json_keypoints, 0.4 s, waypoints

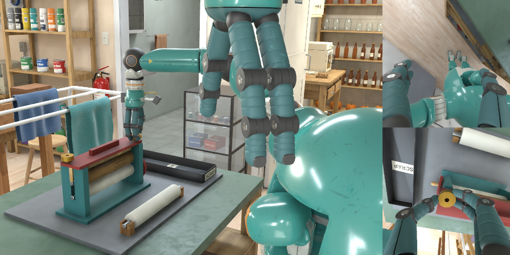R 284 -697 1051, 0 0 -100, 47 88 0, 23, tips 0 -21 144, 12 19 146, -12 19 146. L 317 195 1325, 0 0 -100, 0 -100 0, 126, tips 0 75 145, 12 -74 147, -12 -74 147. Base. Camera 449 521 1416, -26 -93 -27, -96 27 1
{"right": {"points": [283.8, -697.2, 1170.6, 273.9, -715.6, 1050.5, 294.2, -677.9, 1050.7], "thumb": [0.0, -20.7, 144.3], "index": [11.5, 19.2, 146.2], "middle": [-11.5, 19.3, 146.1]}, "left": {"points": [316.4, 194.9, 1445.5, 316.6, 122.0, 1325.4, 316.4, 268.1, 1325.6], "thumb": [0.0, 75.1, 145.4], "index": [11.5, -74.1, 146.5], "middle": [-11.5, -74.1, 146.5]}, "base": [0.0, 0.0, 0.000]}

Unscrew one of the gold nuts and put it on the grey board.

{"right": {"points": [284.4, -696.3, 1171.7, 292.0, -708.7, 1051.8, 278.9, -683.6, 1051.7], "thumb": [0.0, 10.3, 128.3], "index": [11.5, -6.9, 134.1], "middle": [-11.5, -5.9, 134.7]}, "left": {"points": [316.3, 195.4, 1445.4, 316.5, 122.4, 1325.4, 316.3, 268.5, 1325.5]}, "base": [-0.2, -0.2, 0.000]}
